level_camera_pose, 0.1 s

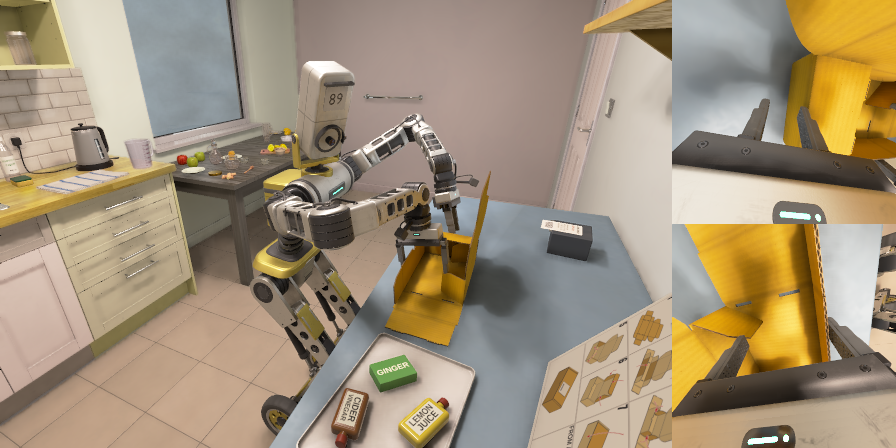R 232 519 843, 18 98 -10, -86 21 46, 106. L 367 495 1034, 20 92 -34, -53 -19 -83, 40. Base. Camera 1434, -1 42 91, 100 2 0
R558630461518598490414521546106 L592624508520592466447481417040 B500500500

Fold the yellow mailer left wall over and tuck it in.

R558633461513599493413515546105 L592630507528592473449490414041
